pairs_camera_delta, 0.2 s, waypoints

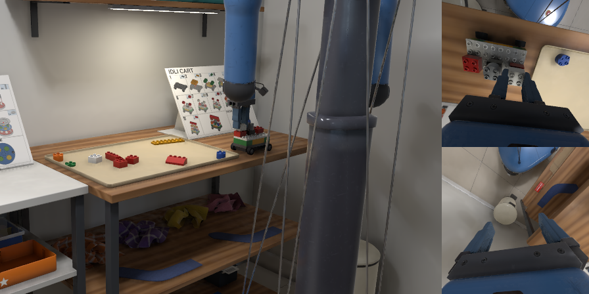R 441 -86 1925, -4 97 25, -100 -4 -3, 94. L 70 -81 1902, -4 97 25, -71 14 -69, 30. Base. Camera 487, 4 -97 -25

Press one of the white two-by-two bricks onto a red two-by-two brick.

R: position x=+0 y=+0 z=+0 | L: position x=+1 y=+4 z=-1 rotation rx=-0.1 ry=+0.0 rz=-0.1 grip=-30 | base forward=+0 left=+0 turn_left=+0.0
